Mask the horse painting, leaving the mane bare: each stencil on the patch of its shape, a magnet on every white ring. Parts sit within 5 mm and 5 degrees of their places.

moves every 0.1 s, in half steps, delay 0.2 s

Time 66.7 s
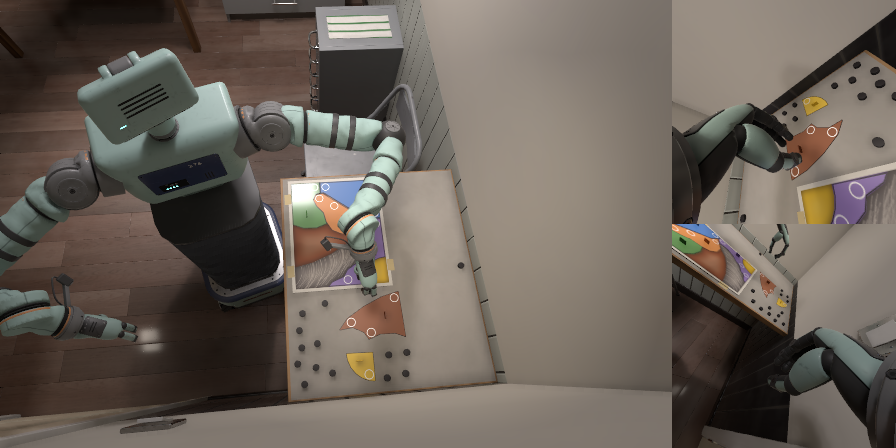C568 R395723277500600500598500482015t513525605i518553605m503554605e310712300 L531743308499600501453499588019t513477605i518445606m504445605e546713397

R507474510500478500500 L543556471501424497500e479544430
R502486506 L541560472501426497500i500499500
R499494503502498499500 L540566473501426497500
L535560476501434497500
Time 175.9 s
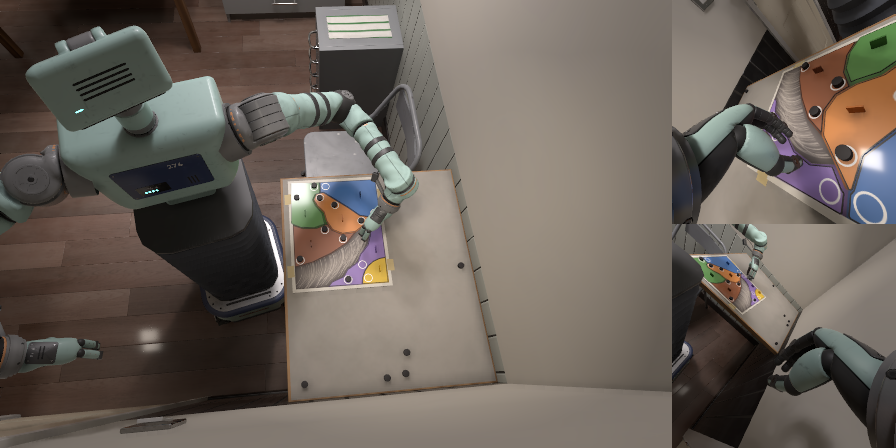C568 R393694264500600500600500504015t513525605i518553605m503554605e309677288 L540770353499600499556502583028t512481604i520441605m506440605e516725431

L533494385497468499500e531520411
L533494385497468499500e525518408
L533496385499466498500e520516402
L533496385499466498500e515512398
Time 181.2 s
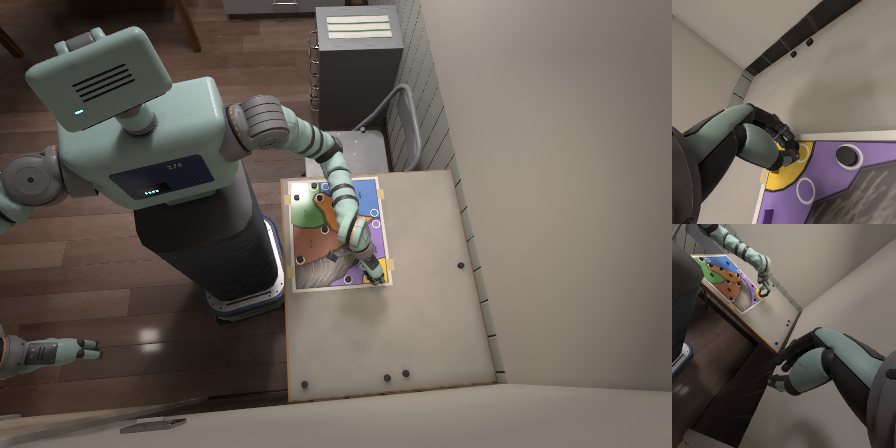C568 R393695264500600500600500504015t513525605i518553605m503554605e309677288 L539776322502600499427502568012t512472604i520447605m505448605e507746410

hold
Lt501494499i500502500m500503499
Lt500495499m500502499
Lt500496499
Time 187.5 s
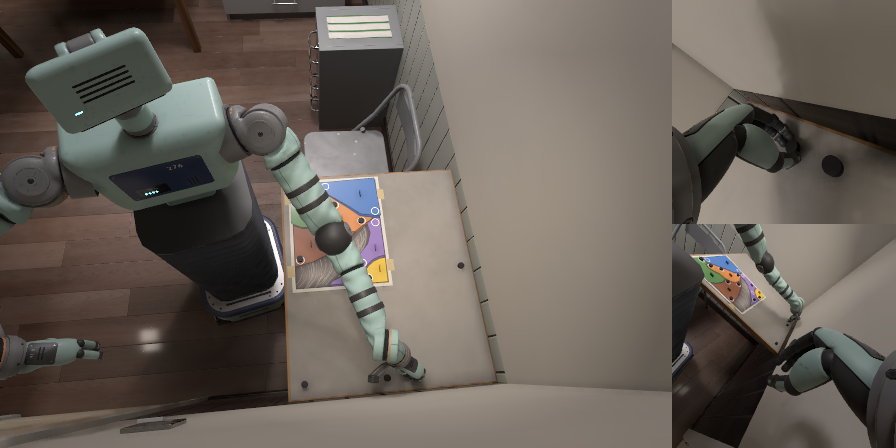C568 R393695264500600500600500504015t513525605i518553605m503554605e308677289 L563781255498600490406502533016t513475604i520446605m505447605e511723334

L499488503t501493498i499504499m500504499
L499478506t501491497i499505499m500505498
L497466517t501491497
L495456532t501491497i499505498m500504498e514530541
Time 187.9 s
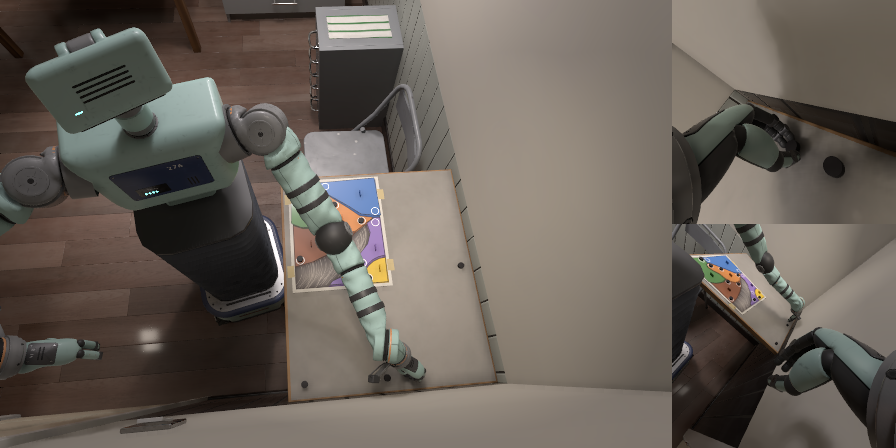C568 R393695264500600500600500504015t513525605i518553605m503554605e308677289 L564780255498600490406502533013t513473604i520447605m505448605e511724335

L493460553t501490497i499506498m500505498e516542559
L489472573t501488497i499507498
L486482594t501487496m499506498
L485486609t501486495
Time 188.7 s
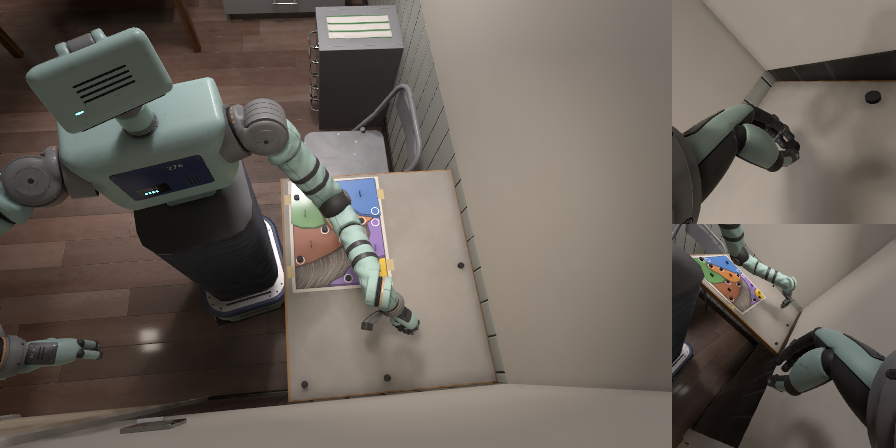C568 R393695264500600500600500504015t513525605i518553605m503554605e308677289 L559770288499599489406502533011t513472604i520447605m505449605e512744366

L483500628t500492498i500504499m500503499e475518613
L482500626t500494499i500503499m500502499e471508614
L482500626t500496499e468496616
L481500629t501497499i499502499m500501499e463488620
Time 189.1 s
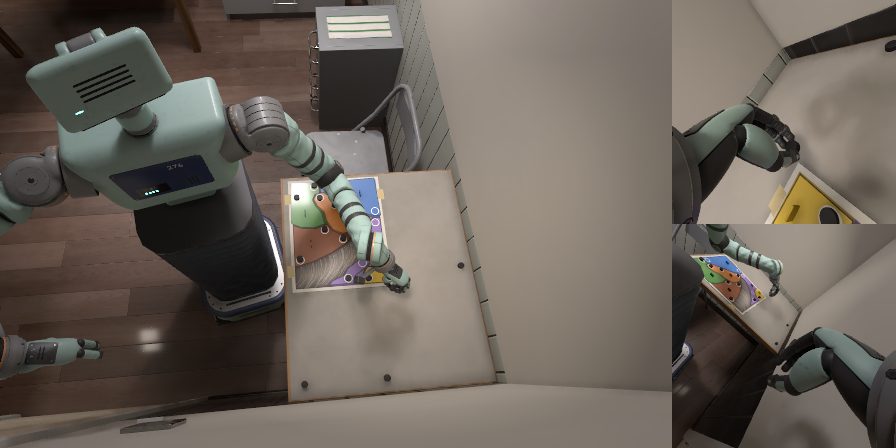C568 R393694264500600500600500504015t513525605i518553605m503554605e309677288 L554769316499599489406503533012t512473604i520448605m505449605e508750392

L480500627t501498500m500501500e458478620
L482500626i500501500
L483500628t500494499i500503500m500502500
L483504625t500494498m500502499
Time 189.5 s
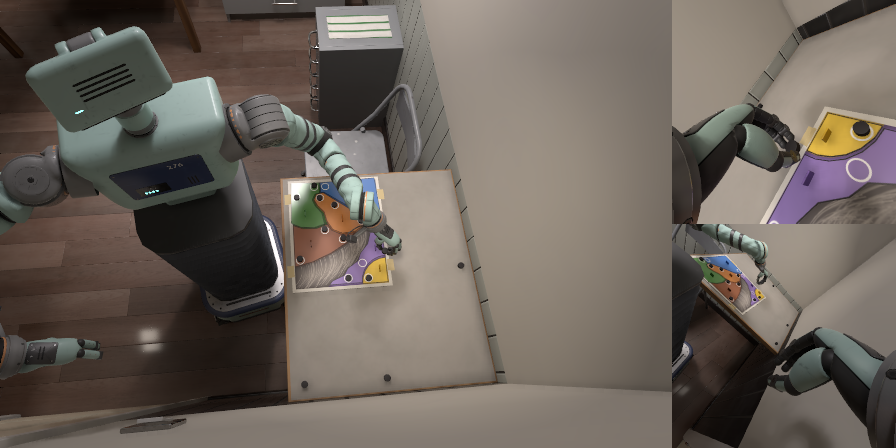C568 R393695264500600500600500504015t513525605i518553605m503554605e309677288 L550769344499599490406502533014t512474605i520447605m505449605e499747418

L485514607
L487524584t500497499
L492526559m500502500
L496524537t501498500i500502500m500501500
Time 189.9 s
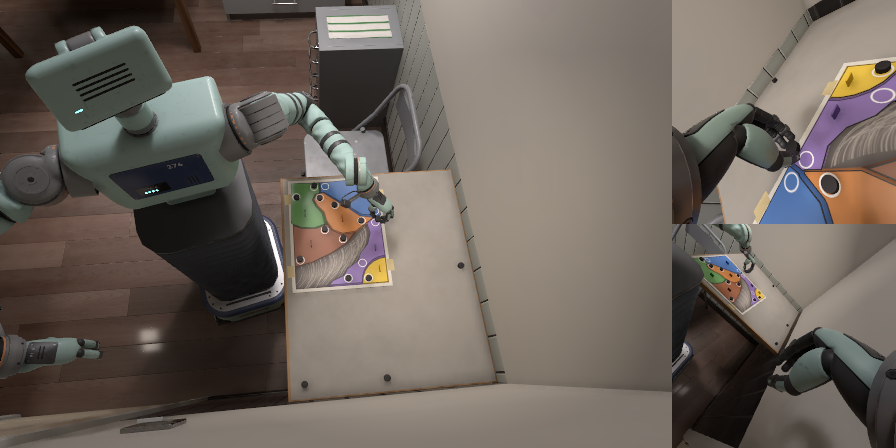C568 R393694264500600500600500504015t513525605i518553605m503554605e309677288 L546772369499599490406502533013t512473604i520447606m505449605e485737441

L498514518
L500502507t501498500
L499498503
Li499501499
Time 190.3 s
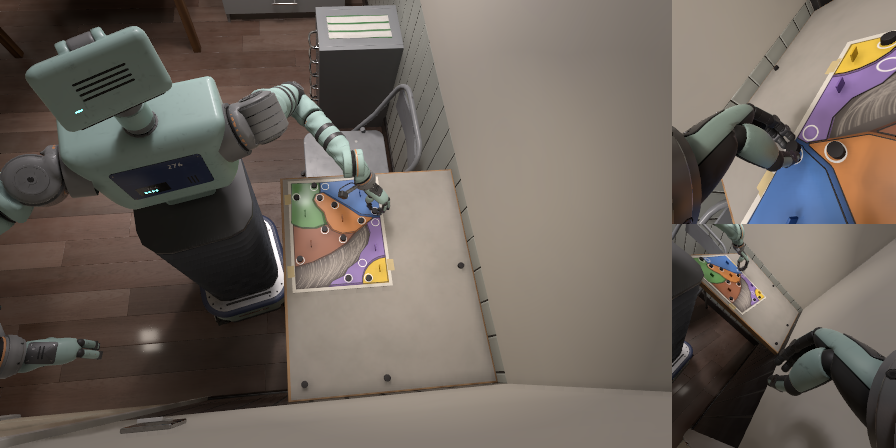C568 R393695264500600500600500504015t513525605i518553605m503554605e309677288 L545776376498599490406502533014t512474605i521448606m505449605e478733446

hold
hold
hold
L500498500
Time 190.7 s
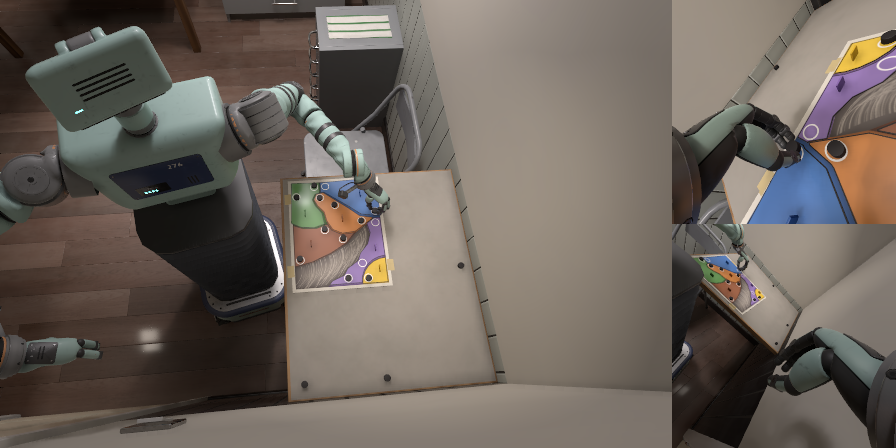C568 R393694264500600500600500504015t513525605i518553605m503554605e309677288 L545776376498599490406502533014t513475605i520447605m505449605e478733446

L502498499
hold
L500498500
hold
hold
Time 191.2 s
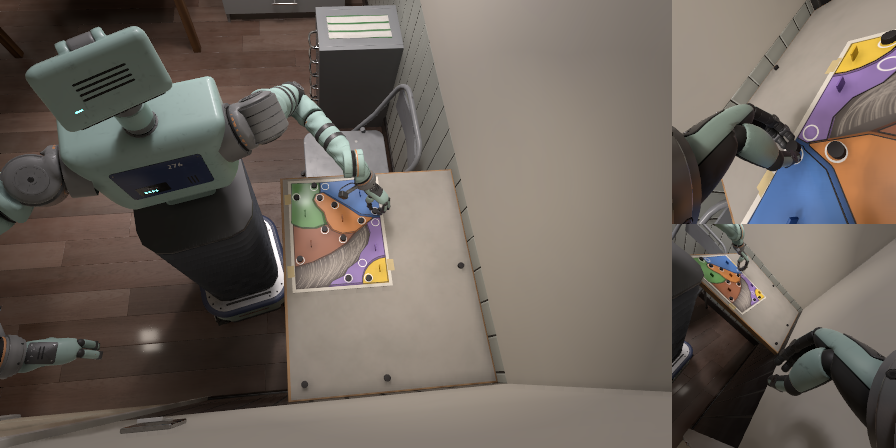C568 R393695264500600500600500504015t513525605i518553605m503554605e309677288 L545776376498599490406502533014t513475605i520447605m505449605e478733446

L501502502
L502506503
L501508504
L499508503
L501506502
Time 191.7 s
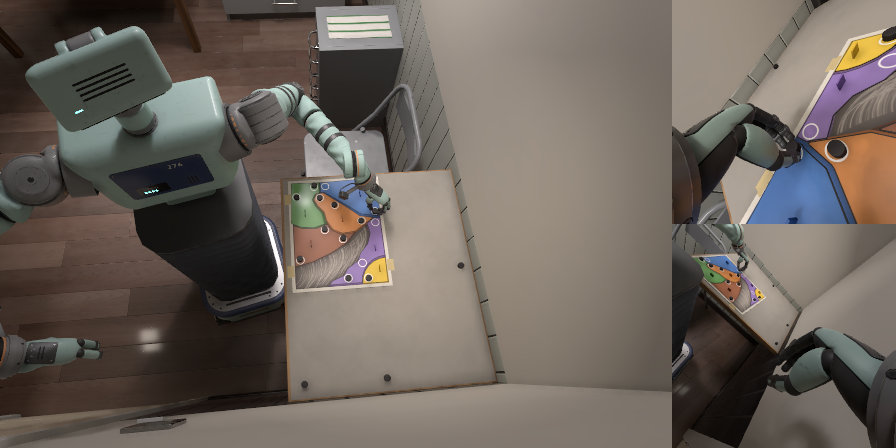C568 R393695264500600500600500504015t513525605i518553605m503554605e309677288 L546778376498600490406502533014t513475605i520447605m505449605e478733446

L500504500
L500502500
L500502500t500498500i500501500
Lt500499500i500501500m500499500
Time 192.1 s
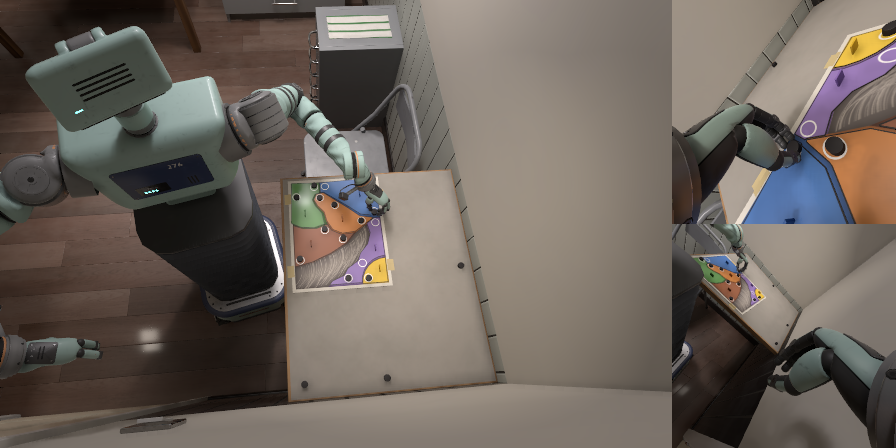C568 R393695264500600500600500504015t513525605i518553605m503554605e309677288 L546779376498599490406502533014t513475605i520447605m505449605e478734446

Lt500501500i500499500
Lm500498500
Lt500502500i500498500m500498500
Lt500503500i500497500m500497500
Lt500506500i500496500m500495500
Lt500506500i500498500
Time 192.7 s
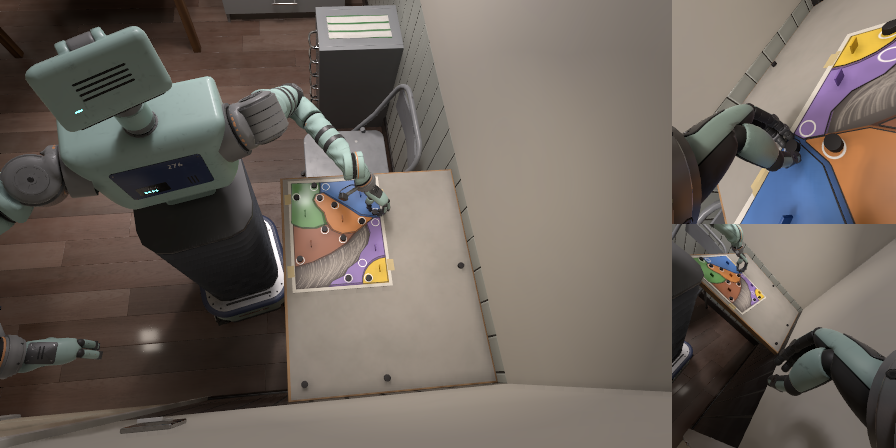C568 R393695264500600500600500504015t513525605i518553605m503554605e309677288 L546780376498599490406502533016t513475605i520446605m505448605e477734445

Lt500506500i500499500
hold
hold
hold
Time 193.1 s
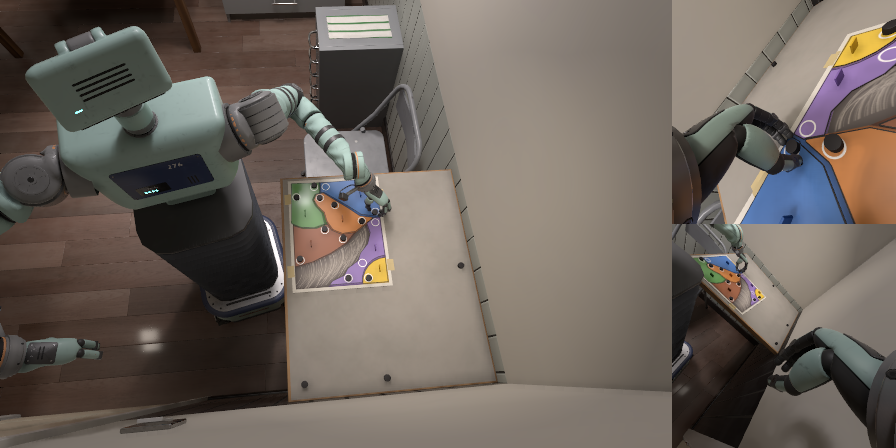C568 R393695264500600500600500504015t513525605i518553605m503554605e309677288 L546780376498599490406502533025t513480605i520443605m505443605e477734445

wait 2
L499488503
L501478502t500502500i500498500m500497500
L512468492502506499500t501500500
L523462484502512499500t500499500
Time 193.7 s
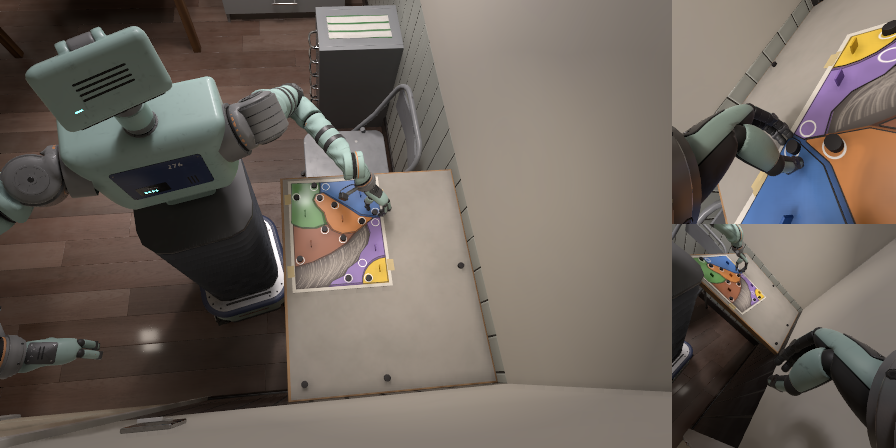C568 R393695264500600500600500504015t513525605i518553605m503554605e309677288 L546779376498599490406502533027t512482605i520443605m505443605e478734446

L541466472503518498500t500498500
L560476460505522497500
L577484450507528496500
L588488440507532496500
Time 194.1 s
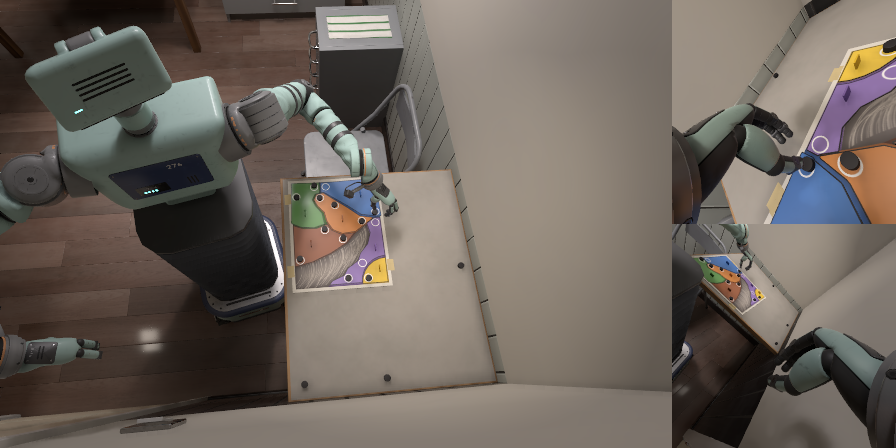C568 R393694264500600500600500504015t513525605i518553605m503554605e309677288 L551772372499600492409502541029t513482605i520441605m505440605e488731446

L596490435507534496500
L601492432505534494500
L601494432504534492500
L601494432504534492500
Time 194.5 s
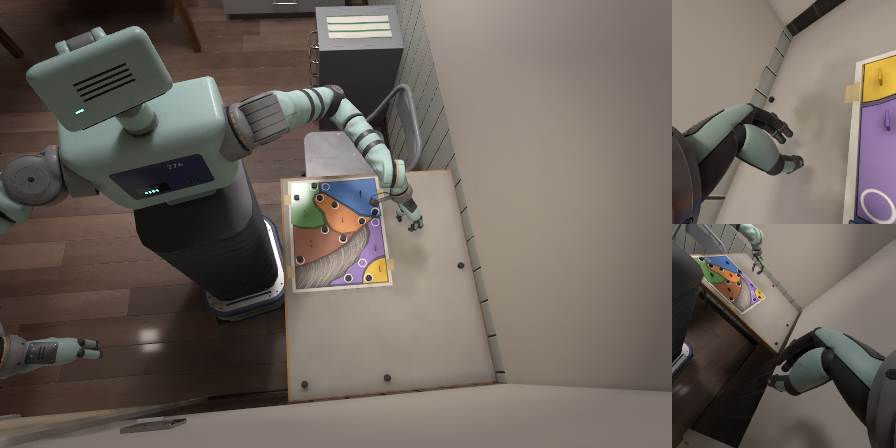C568 R393694264500600500600500504015t513525605i518553605m503554605e309677288 L570770360500600498421501562028t513481605i520441605m505440605e511725437

L602496433504534492500e566490395
L599500435504534492500e553498382
L584506443503530491500
L566514455503524491500t500498500i500502500m500502500
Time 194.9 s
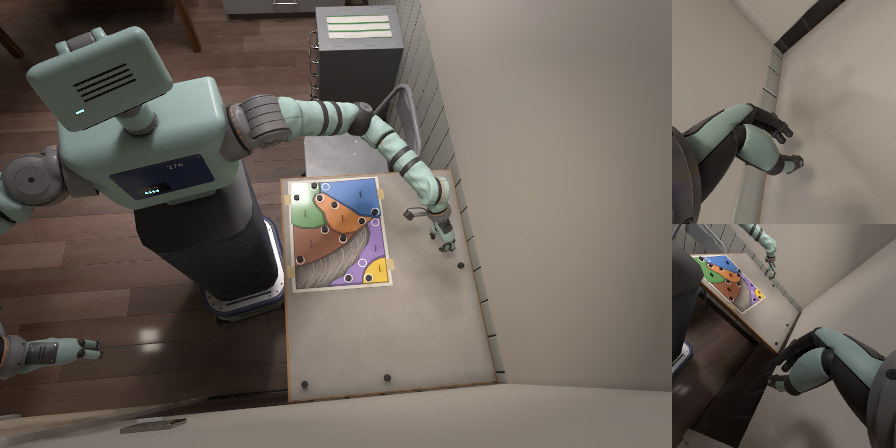C568 R394694264500600500600500504015t513525605i518553605m503554605e309677288 L594770345504600501440502580028t513481605i520441605m505440605e529721416

L545516470503516493500t500495499i500503500
L525514480502510496500t500498500i500501500
L510508490501506497500
L501502497t500503500i500498500m500499500
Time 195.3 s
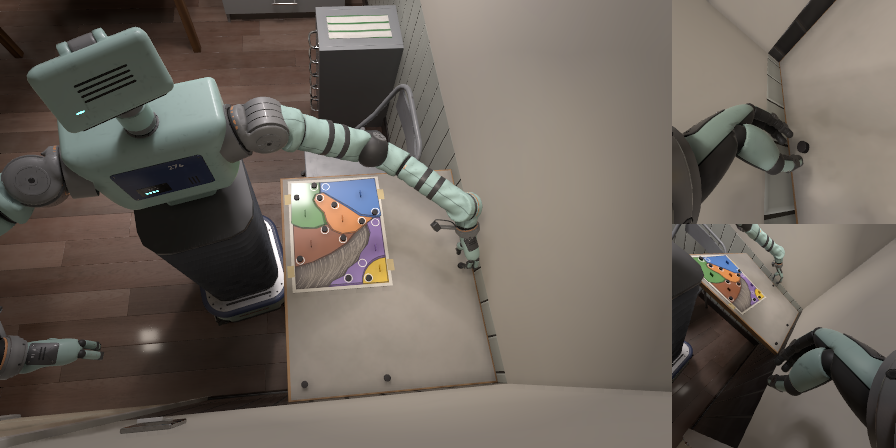C568 R394695264500600500600500504015t513525605i518553605m503554605e309677288 L610773335509600502456502590025t513479605i520442606m505441605e536720393

Li500498500
hold
hold
hold
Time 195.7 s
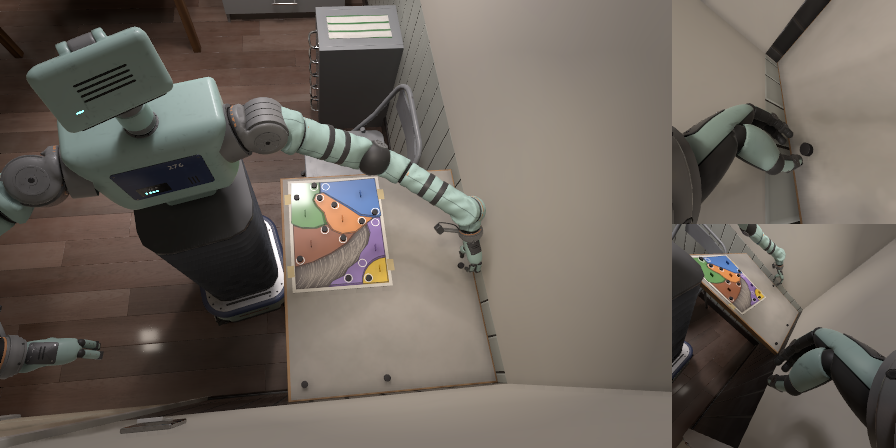C568 R393694264500600500600500504015t513525605i518553605m503554605e309677288 L612774333510599502458502591026t513480604i520441606m505441605e536719388

hold
hold
L497496502
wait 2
L494516499
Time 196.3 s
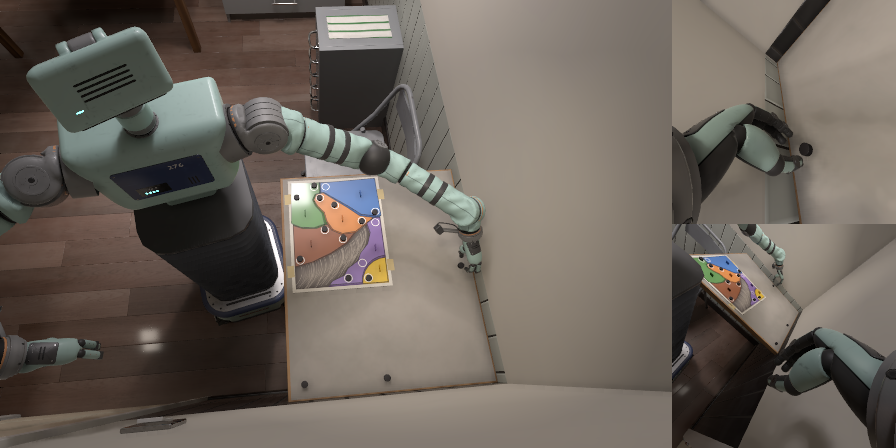C568 R394694264500600500600500504015t513525605i518553605m503554605e309677288 L612774333510599502458502591028t513481604i520441606m505441605e536720389

L493534497t500497500i500504500m500502500
L496528498t500495500i500506500m500505500
L497516499t500495500i500506500
L498504501t500495500m500505500
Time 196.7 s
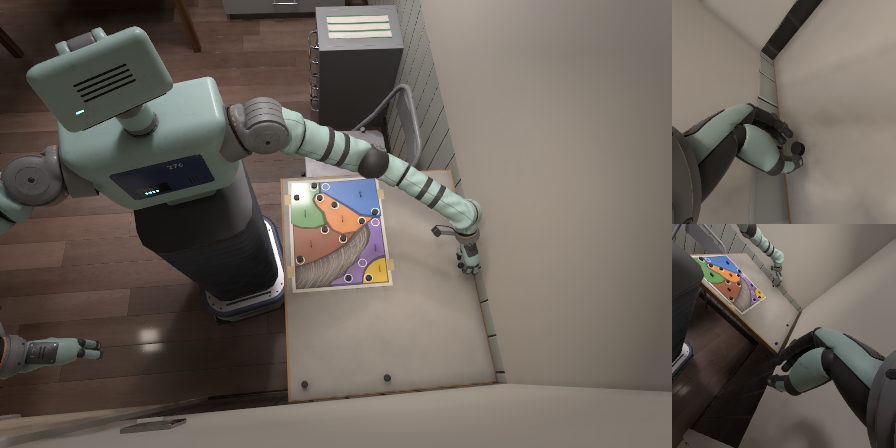C568 R394694264500600500600500504015t513525605i518553605m503554605e309677288 L611779333510599502458502591025t513480604i520442606m505442605e536721387

L497498502t500499500m500501500
Lt500493499i499504499m500503499
Lt500499500i500501500m500501500
L498494501t500494498i500504499m500503499
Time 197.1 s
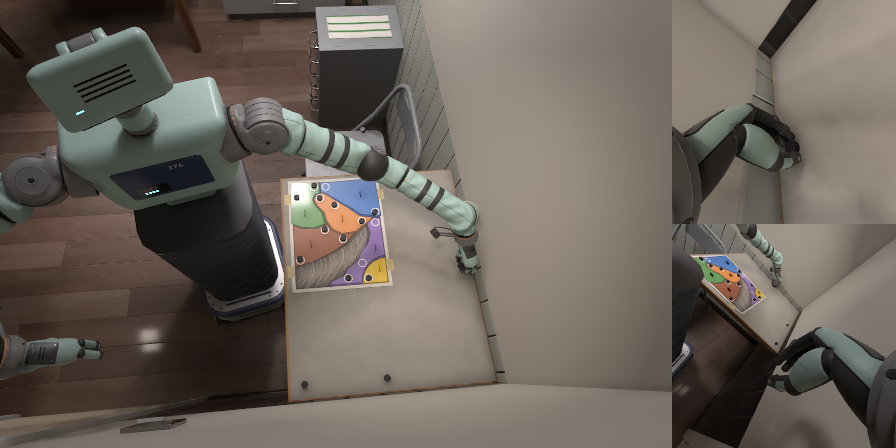C568 R394694264500600500600500504015t513525605i518553605m503554605e309677288 L611781333510599502458502591016t513475604i520447606m505446605e535722385

L498488501t501491497i499506498m500505498
L497478502i499505498m500504498
L488464508500498500500t501493498m500504499
L476454514500494500500
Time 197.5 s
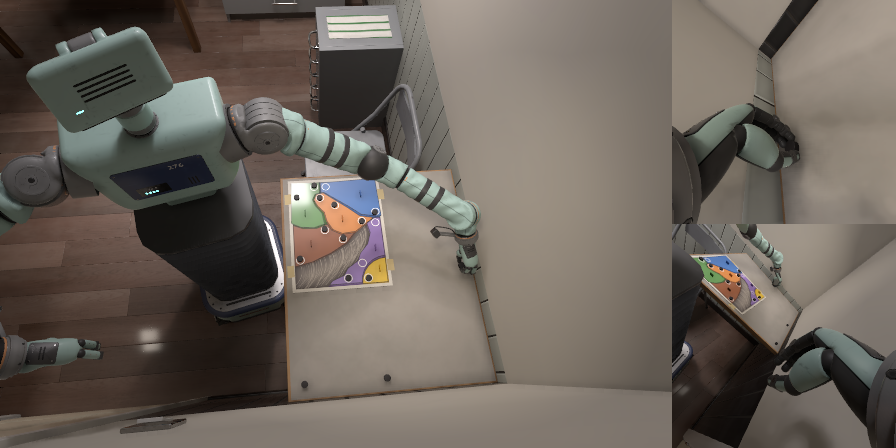C568 R394694264500600500600500504015t513525605i518553605m503554605e309677288 L611780333510599502458502591012t513473604i520449605m505448605e535721386

L456460525500492500500t501491498i499505499m500505499
L439470534500488500500t501490497i499506499m500505498
L422480541498486501500t501489497
L409486547498484501500t501491497
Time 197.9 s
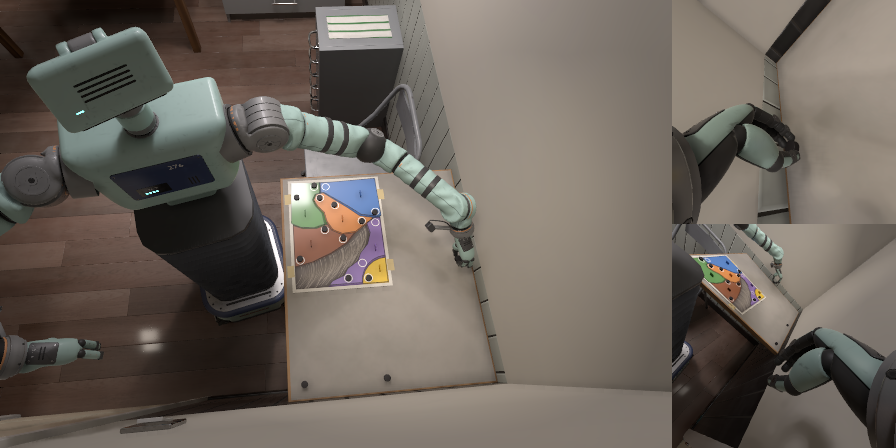C568 R394694264500600500600500504015t513525605i518553605m503554605e309677288 L604772337510599503453502588012t513473604i520449605m505448605e534721399

L399490551498484501500t501494499i500504499m500503499e454500596
L396494554499484503500t500496499i500503499m500502499e444508589
L396496556501482502500t500497499i500502499e439510580
L396498556500482500500t500497499i499501499m500501499e431514573
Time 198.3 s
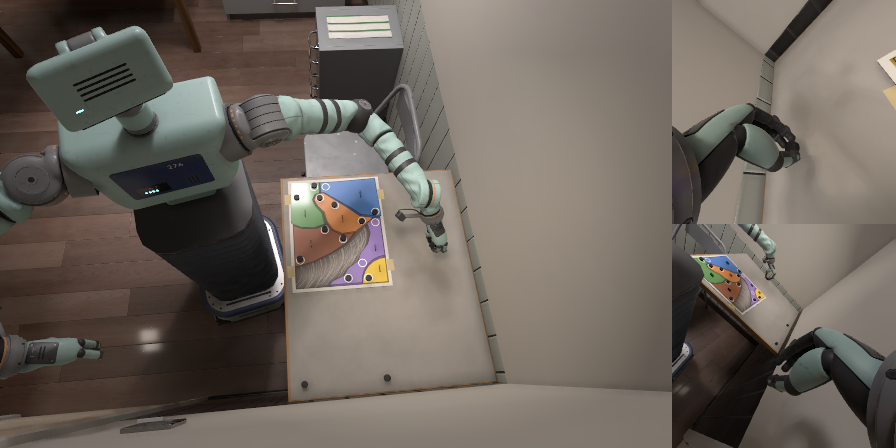C568 R394694264500600500600500504015t513525605i518553605m503554605e309677288 L584770347510599504443503582012t513474604i520449606m505448605e526720422

L396498556498484501500t500498500m500501500e424514566
L400502556501484502500t501497499e418518558
L414514548501484502500t501493498i500503499m500503499e420522542
L431526537501486502500
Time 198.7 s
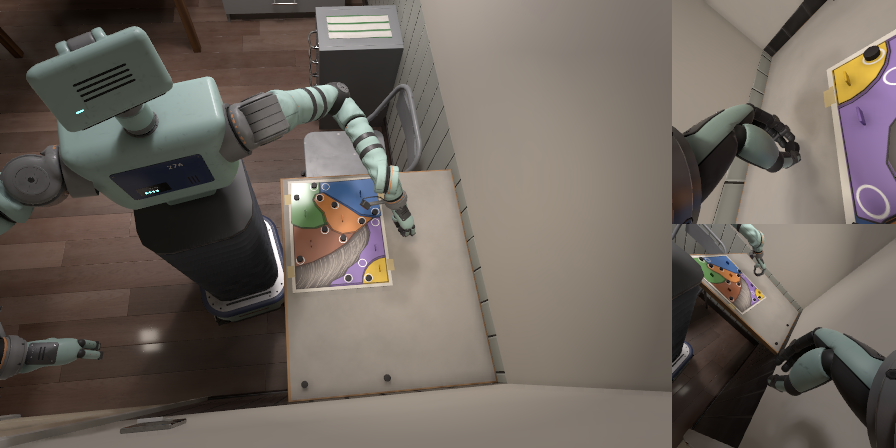C568 R393694264500600500600500504015t513525605i518553605m503554605e309677288 L561770359509599505433503574014t513475604i520449605m505448605e511723438

L450528526501492502500
L469522519500496500500t500495499m500502499
L485512510
L495502503501498502500
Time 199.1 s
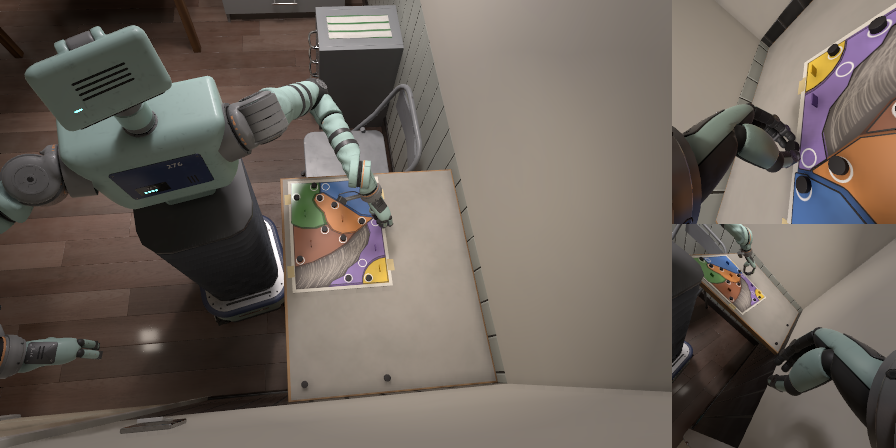C568 R393695264500600500600500504015t513525605i518553605m503554605e309677288 L547775366509599506427502568013t513474604i520449605m505448605e495728445

hold
hold
hold
hold
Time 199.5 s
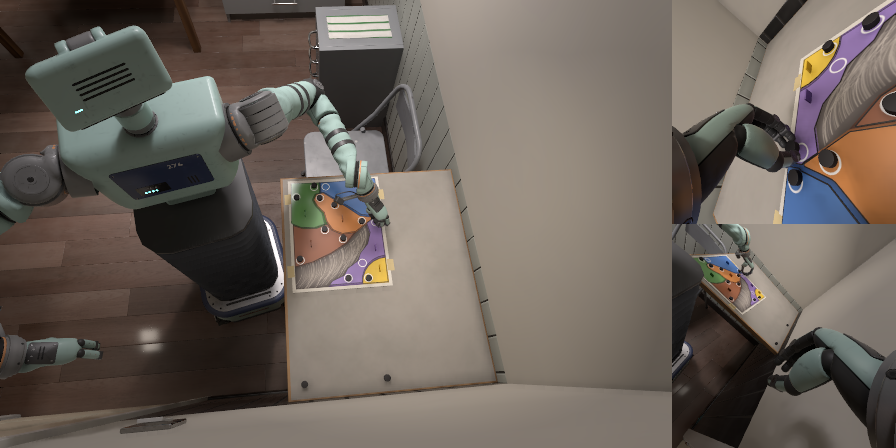C568 R393695264500600500600500504015t513525605i518553605m503554605e309677288 L546776366508599506426502567013t513474604i520449605m505448605e492729446

hold
L500498500
hold
L501498502
Lt501495499i499502500
hold
L500498500
L500506500t501496499
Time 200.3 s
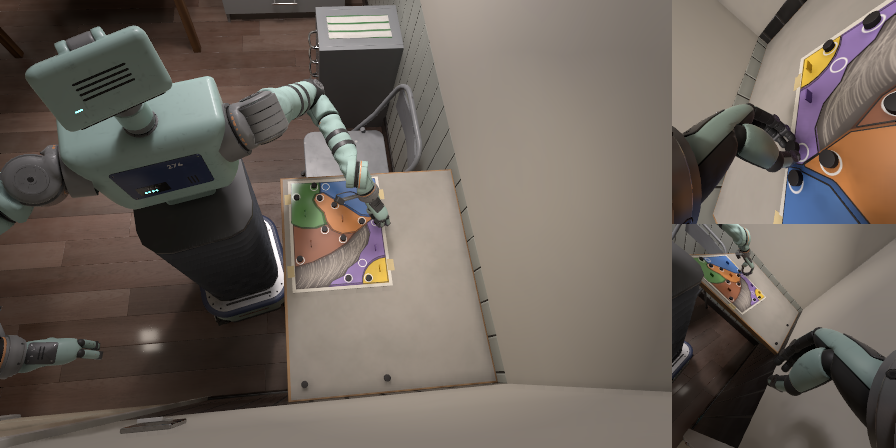C568 R393695264500600500600500504015t513525605i518553605m503554605e309677288 L546776366508599506426502567013t513474604i520449605m505448605e493729445

L498514501499500498500t500497499
L498512501
L498506501m500501500
L498502501
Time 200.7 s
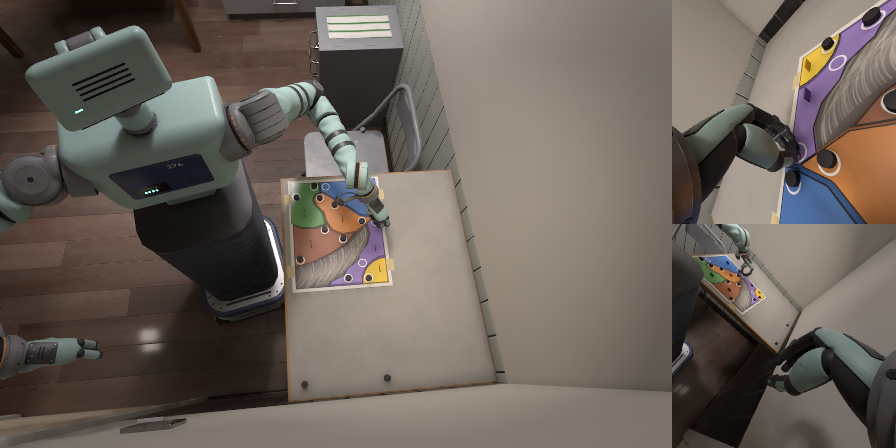C568 R393695264500600500600500504015t513525605i518553605m503554605e309677288 L546778366508599506426502567013t513474604i520449606m505448605e492730445

L500500500i500501500
Lt500499500i500501500
Lt500501500i500499500m500499500
Lt500502500
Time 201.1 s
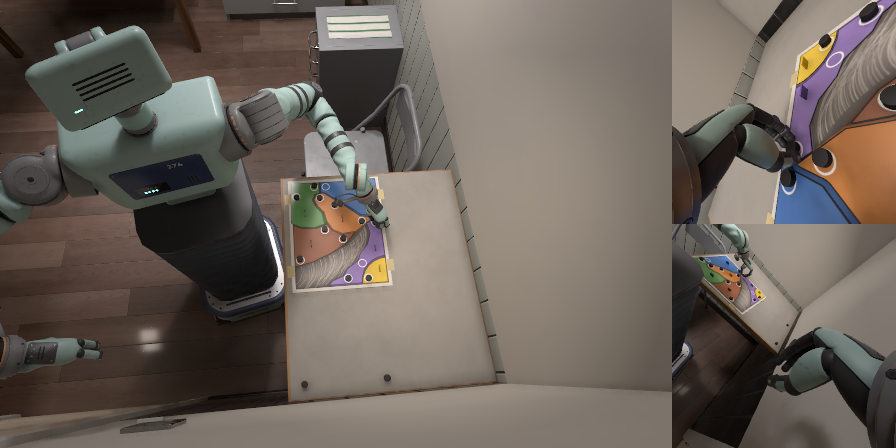C568 R393695264500600500600500504015t513525605i518553605m503554605e309677288 L546780366509599506426502567014t513474604i520448606m505448605e491730445

Lt500502500i500498500m500498500
Lt500503500i500497500m500497500
Li500497500m500497500
L498498501i500497500
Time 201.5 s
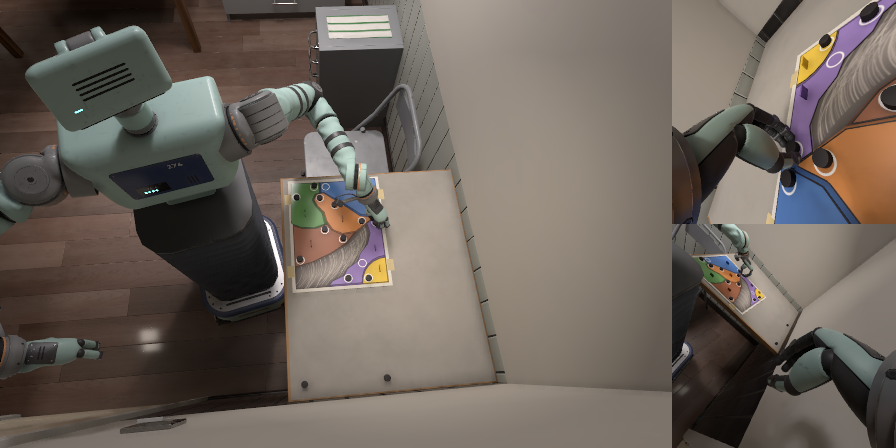C568 R393695264500600500600500504015t513525605i518553605m503554605e309677288 L546780366509599506426502567017t513476604i520447606m505447605e491730445

hold
Lm500499500
Li500498500
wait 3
L501488502
L500478500t500502500i500497500m500498500
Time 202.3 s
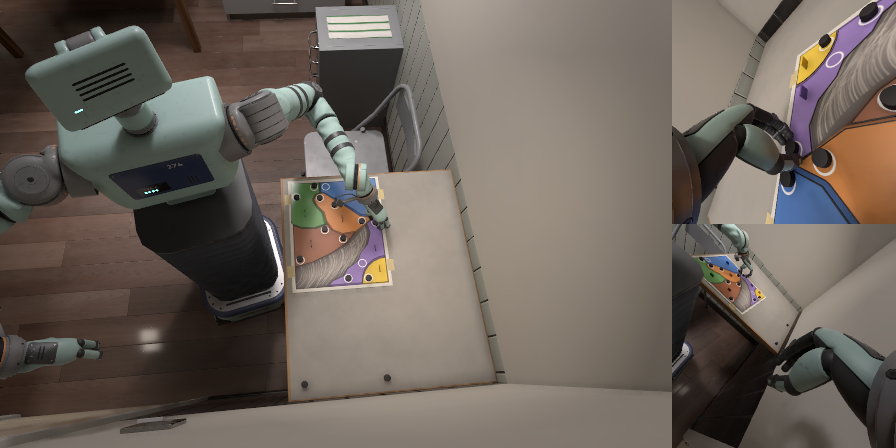C568 R393695264500600500600500504015t513525605i518553605m503554605e309677288 L546780366509599506426502567023t513479604i520443606m505443605e491730445

L499468488498500501500
L501462473498498501500t500502500i500498500m500498500
L502466453498494501500
L503474433497492502500m500499500
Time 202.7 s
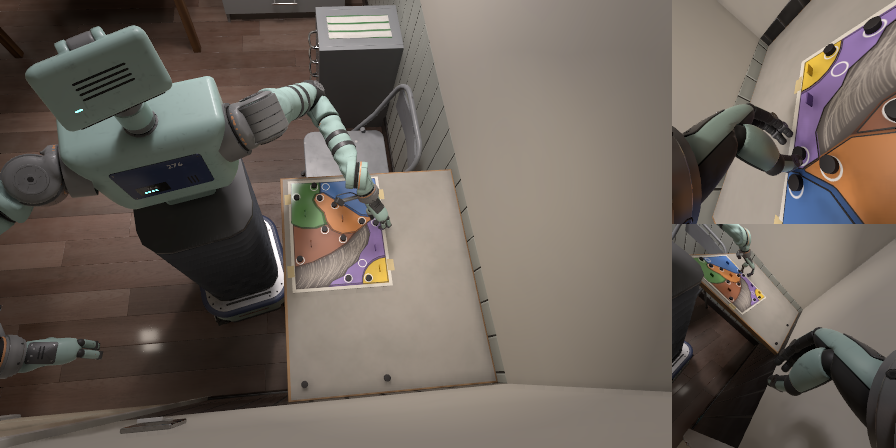C568 R393694264500600500600500504015t513525605i518553605m503554605e309677288 L546775364508600505426502567026t513480604i520440606m505442605e493729445

L504482413495490503500
L502488400496488505500
L504492391496488505500
L503494387495490503500
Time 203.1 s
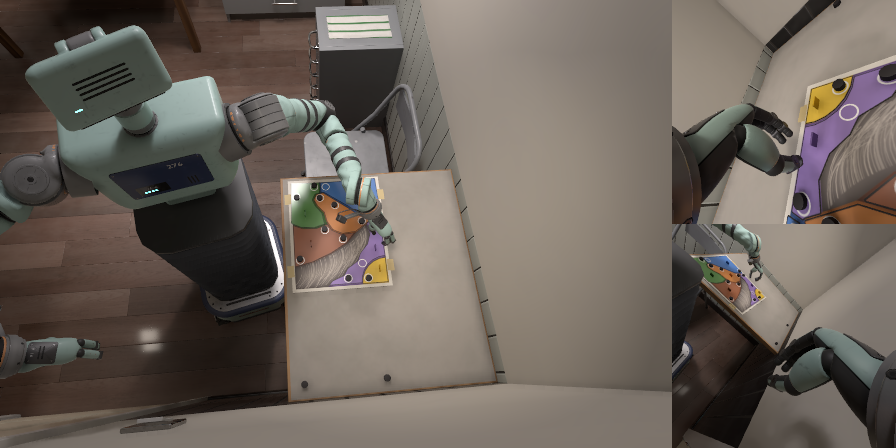C568 R393694264500600500600500504015t513525605i518553605m503554605e309677288 L547770348506600503421502562028t513481604i520440606m505441605e501736433

L504494384494490502500
L504494384494488502500
L502496385494488502500
L502496385494490502500
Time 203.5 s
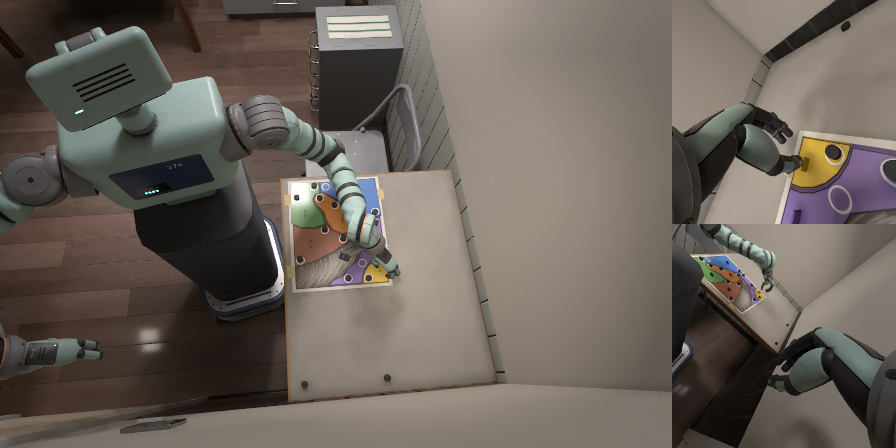C568 R393695264500600500600500504015t513525605i518553605m503554605e309677288 L548770322503600500416502554028t513481604i520440606m505441605e508746407

L502496385494490502500e509494388
L502498385494490502500e505486390
L503498387492488503500e501478391
L503498387492488503500
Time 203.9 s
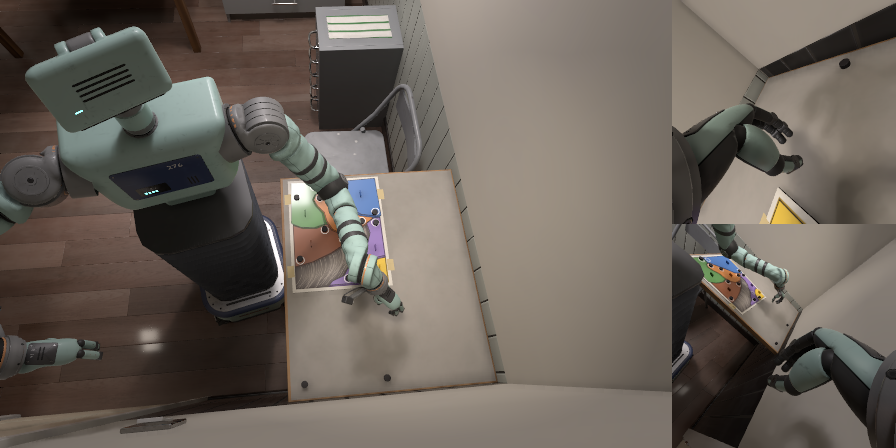C568 R393695264500600500600500504015t513525605i518553605m503554605e309677288 L549769295501600497412502547028t513481604i520440606m505441605e510748380

L505498386494490502500
L502500390494490502500
L501508405493490500500
L502516424493492500500t500498500i500502500m500502500
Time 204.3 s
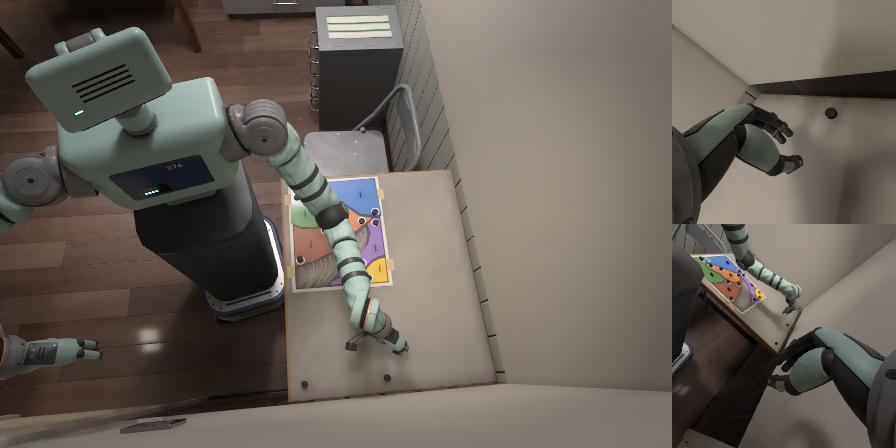C568 R393695264500600500600500504015t513525605i518553605m503554605e309677289 L550769269499600494408502539028t513481604i520440606m505441605e510741356

L501518448496496501500t500496499i500503499
L501516470496496501500t500499500i500502500
L501508487t500495499i500503499m500502499
L501502497t501493499i499504500m500503499
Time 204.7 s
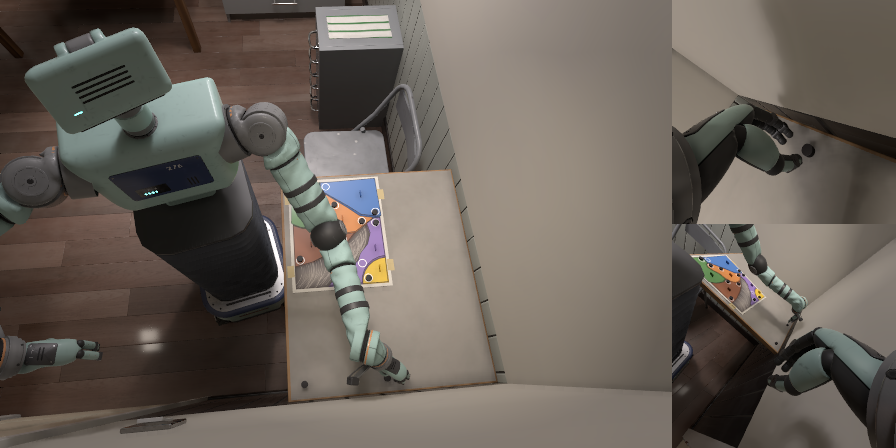C568 R393695264500600500600500504015t513525605i518553605m503554605e308677289 L551773253499600491406502534024t513478604i520442605m505442605e508731339

Lt500496499i500502499m500502499
Lt500503500i500498500m500498500
Lt499507501i500495500m500496501
Lt500507501i500496501
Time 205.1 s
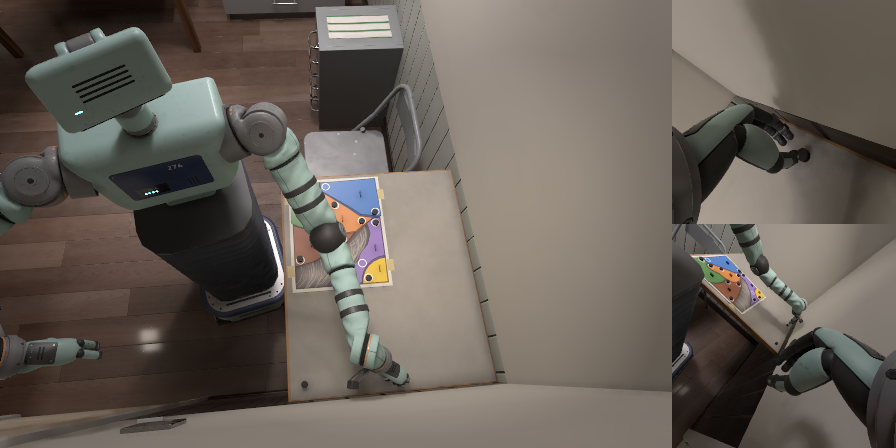C568 R393694264500600500600500504015t513525605i518553605m503554605e308677289 L551774252499599490406503533016t513474603i520445605m505444604e507729337

Lt500504501
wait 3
L501496504
hold
hold
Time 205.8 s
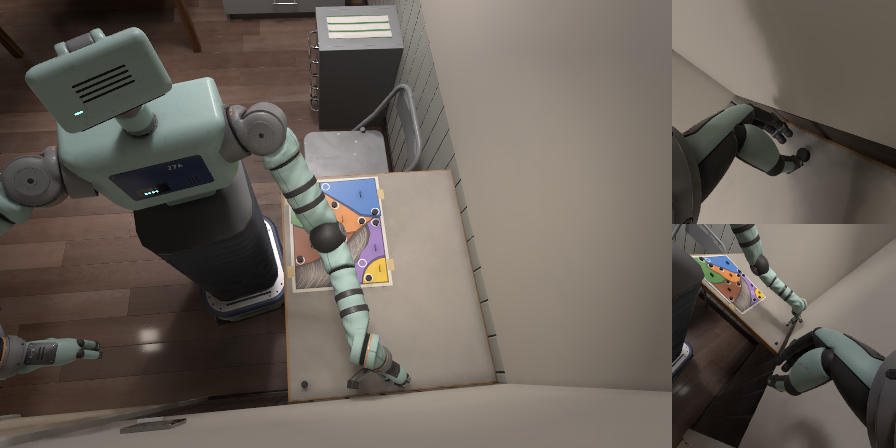C568 R393695264500600500600500504015t513525605i518553605m503554605e308677289 L551774252499599490406503533028t513481604i520441605m505441605e507729337

hold
L498518504
L497536502t500497500i500503500m500503500
L497530502t500495500i500505500m500505500
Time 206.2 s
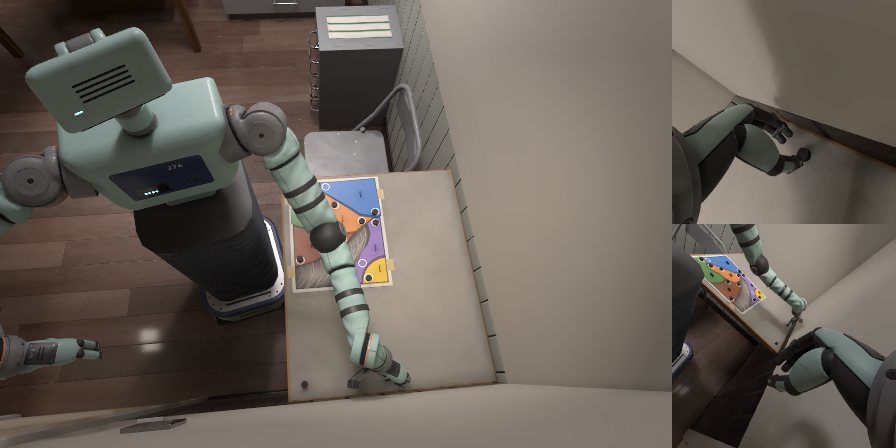C568 R393695264500600500600500504015t513525605i518553605m503554605e308677289 L551774252499599490406503533028t513481604i520441605m505441605e507729337

L499516503t500495500i500505500m500505500
Lt500495500i500505500m500505500
L499498503t500497499i500502499m500501499
Lt501492498i500505499m500504499
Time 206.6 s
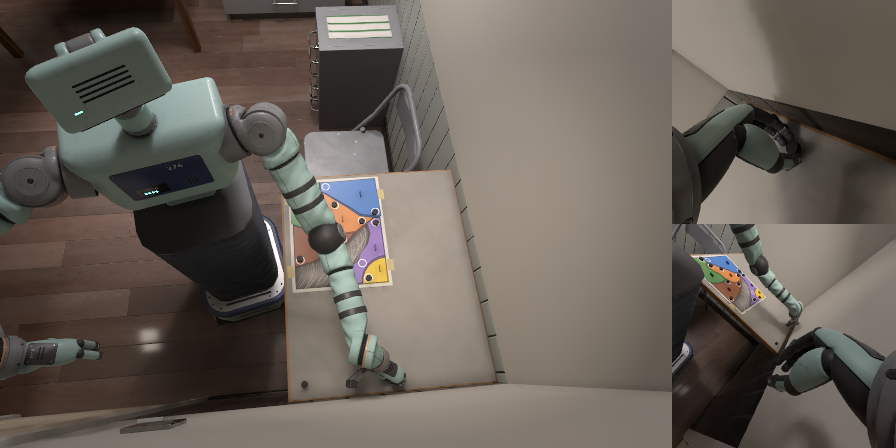C568 R393695264500600500600500504015t513525605i518553605m503554605e308677289 L550781252499599490406502533018t513476604i520445606m505445605e506729336

Lt501486496i499508498m500506498
L499494503t501489497i499506498m500505498
L499488503i499507498m500505498
L499478506500502500500t501492498m499504499
